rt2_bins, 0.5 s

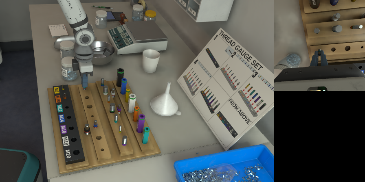R 502 150 51, -1 0 -100, 37 -93 0, 7. Base. Camera 694 -756 782, 2 77 -63, 99 6 10

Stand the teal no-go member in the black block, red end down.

0 120 101 158 128 128 128 255 128 128 128
